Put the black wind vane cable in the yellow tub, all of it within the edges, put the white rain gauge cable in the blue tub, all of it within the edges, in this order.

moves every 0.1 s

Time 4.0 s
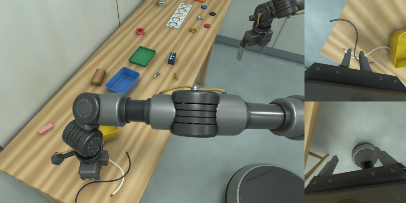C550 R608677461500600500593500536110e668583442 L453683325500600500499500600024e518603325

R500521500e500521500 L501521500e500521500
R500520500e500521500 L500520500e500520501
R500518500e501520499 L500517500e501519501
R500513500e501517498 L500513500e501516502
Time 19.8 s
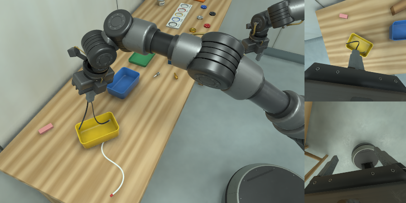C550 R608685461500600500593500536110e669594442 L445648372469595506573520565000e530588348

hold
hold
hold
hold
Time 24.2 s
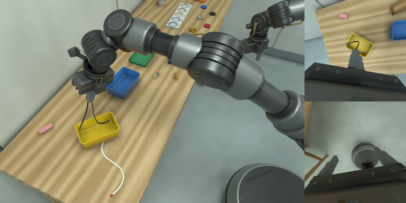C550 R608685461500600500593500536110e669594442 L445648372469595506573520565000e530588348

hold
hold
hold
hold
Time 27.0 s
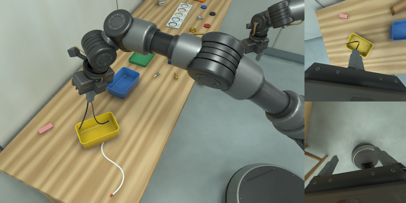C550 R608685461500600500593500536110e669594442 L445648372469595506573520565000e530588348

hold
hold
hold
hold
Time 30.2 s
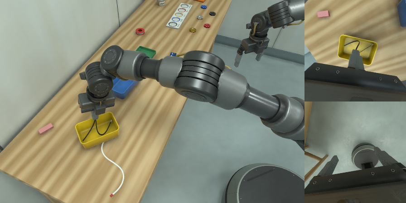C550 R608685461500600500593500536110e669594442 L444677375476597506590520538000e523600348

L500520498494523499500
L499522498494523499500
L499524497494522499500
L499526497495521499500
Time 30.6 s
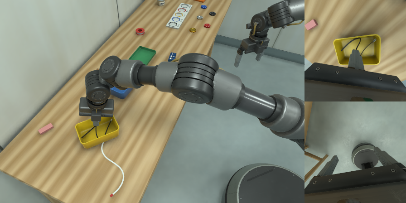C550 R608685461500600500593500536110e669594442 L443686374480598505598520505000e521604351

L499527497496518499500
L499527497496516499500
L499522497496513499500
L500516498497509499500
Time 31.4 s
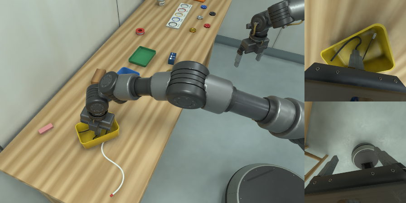C550 R608685461500600500593500536110e669594442 L443699373483598503596517477000e519611353

hold
hold
L500499500500500500530
hold
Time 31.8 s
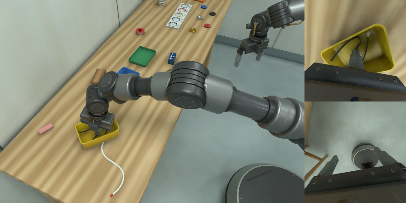C550 R608685461500600500593500536110e669594442 L443699373483598503596517477000e519611353

hold
hold
hold
hold
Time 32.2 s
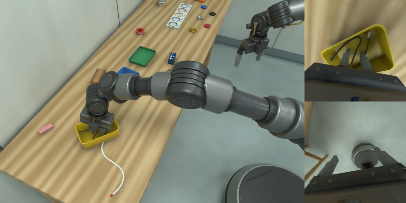C550 R608685461500600500593500536110e669594442 L443699373483598503596517477030e519611353

hold
hold
hold
hold
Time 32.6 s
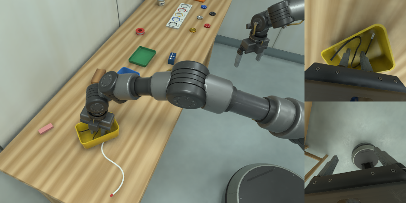C550 R608685461500600500593500536110e669594442 L443699373483599503596517477030e519611353

hold
hold
hold
hold
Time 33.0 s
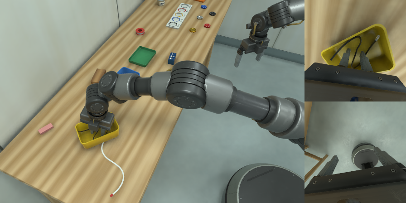C550 R608685461500600500593500536110e669594442 L443699373483599503596517477030e519611353

hold
hold
L501492500
L502482500
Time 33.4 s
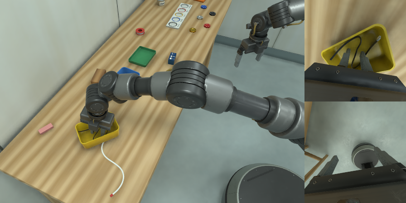C550 R608685461500600500593500536110e669594442 L443698373483599503596517477030e519611353

L503468500
L505461498500502500500
L507463493499512499500
L510473487497524499500
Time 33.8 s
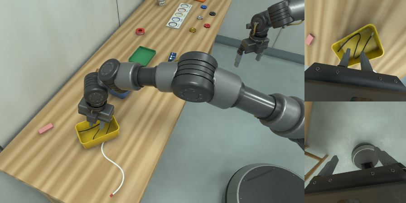C550 R608685461500600500593500536110e669594442 L445685372483599504594517471030e522602351

L510485483496531499500
L510494482496534498500
L509498481496535498500
L509499481497535498500
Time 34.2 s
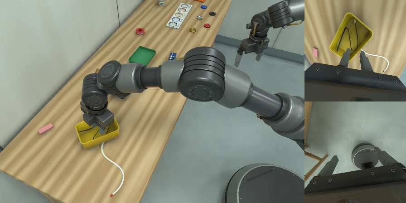C550 R608685461500600500593500536110e669594442 L448681364488599505571513431030e525596347

L510500481497535498500
L510500481497534498500
L510500481496535498500
L509499481496535498500
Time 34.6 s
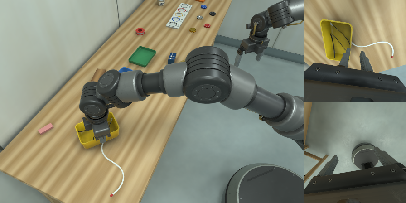C550 R608685461500600500593500536110e669594442 L452681357493600506529507405030e526594344

L510500482497534498500
L510500481497535498500
L510502480497535499500
L509504480496535499500
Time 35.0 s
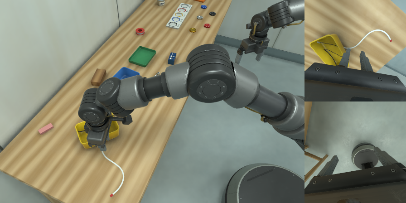C550 R608685461500600500593500536110e669594442 L456681349498600503480503402030e527592343

L508511483497531499500e498504507
L507518486497526498500
L505522490498516499500
L501520496
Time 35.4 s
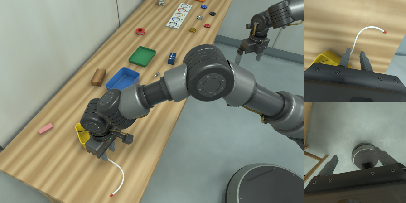C550 R608685461500600500593500536110e669594442 L459687343500600500447500415030e526594346

L500513499500501500500
hold
hold
hold
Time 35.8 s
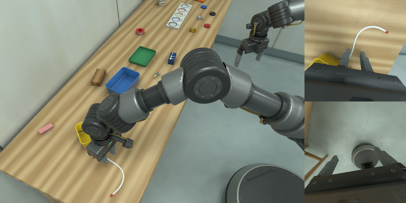C550 R608685461500600500593500536110e669594442 L458691343500600500446500416030e525596346

hold
L501505501500500500494
L502511502
L502517503
L502519503
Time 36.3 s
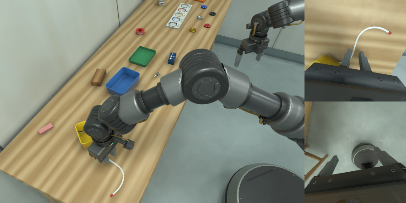C550 R608685461500600500593500536110e669594442 L459695343500600499446500416024e524598347

L501517502
L501513501
L500510500
L501509500
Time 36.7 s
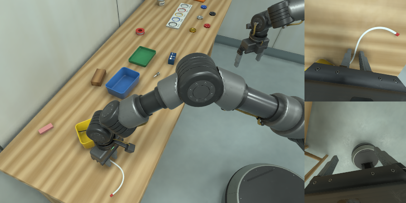C550 R608685461500600500593500536110e669594442 L459701344500600499446500416024e522601347

L501506500
hold
hold
L500503500500500500476
hold
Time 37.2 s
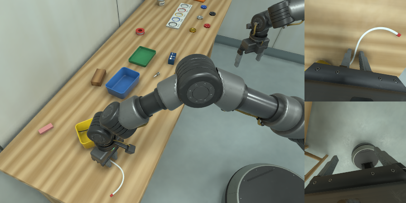C550 R608685461500600500593500536110e669594442 L459701344500600500446500416024e522602347

hold
hold
hold
hold
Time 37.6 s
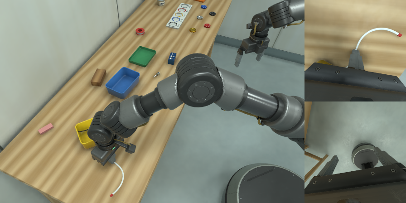C550 R608685461500600500593500536110e669594442 L460701345500600500446500416000e522602348

L499501498
L499496498
L499488499500502501500
L500475501501504502500
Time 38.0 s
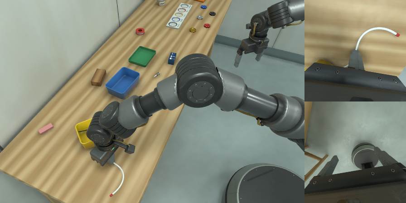C550 R608686461500600500593500536110e669594442 L459700344500600500445500416000e523600347

L501463501501505504500
L500453500501506504500
L499446500501507505500
L499444500501507504500
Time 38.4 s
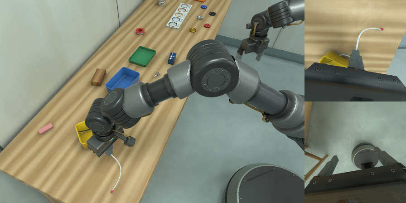C550 R608685461500600500593500536110e669594442 L459682344494600502438498421000e529589346

L499443501501508505500
L499445505502508505500
L500447511502508505500
L502459523501508505500
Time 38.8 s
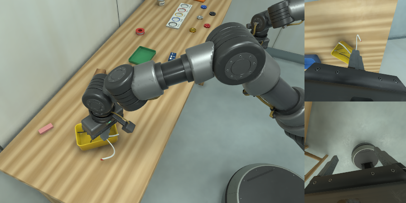C550 R608685461500600500593500536110e669594442 L459660346487599505430495428000e538578344

L502473535501507505500
L503487544501506504500
L503495547501506503500e507493509
L503500547501506503500e504495502
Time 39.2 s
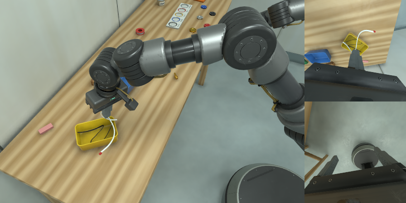C550 R608685461500600500593500536110e669594442 L460653362482598508424491435000e543574350

L504500547502506503500e502497501
L505500547501505504500e501501507
L504499548501505504500e500503511
L504499549501505504500e498504513
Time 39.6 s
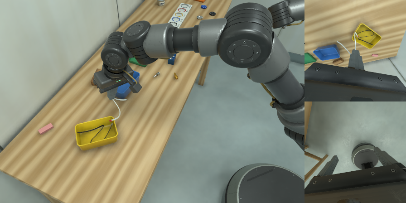C550 R608686461500600500593500536110e669594442 L461653382478597511420488441000e543574352

L504499548501505503500e497505515
L504500548501506503500e497506517
L504500547501506504500e496508518
L504500548501505504500e496509518
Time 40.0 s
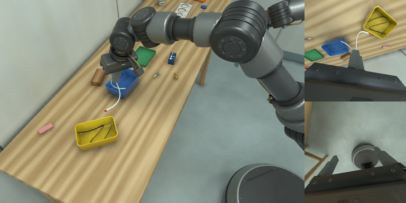C550 R608685461500600500593500536110e669594442 L463653401474596514416485447000e542576359

L504499548502505503500e496511520
L504499547502505503500e496512521
L504499547501506503500e495515522
L504500544501505503500e495516522
